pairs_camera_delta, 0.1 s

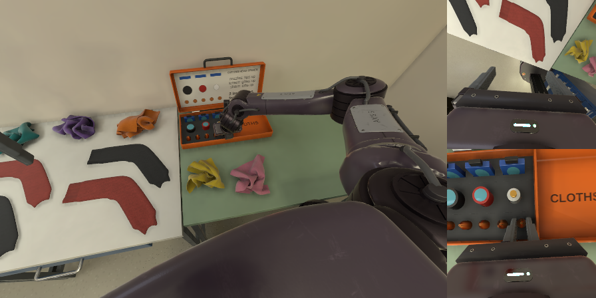R 5 -77 798, -11 10 99, 97 -18 13, 19. L -415 38 296, 0 58 81, 89 -37 26, 110. Base. Head -26 54. Camera 640, 0 -58 -81

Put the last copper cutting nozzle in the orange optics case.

R: position x=+0 y=+1 z=+0 grip=+11 | L: position x=+0 y=+0 z=+0 | base forward=+0 left=+0 turn_left=+0.0
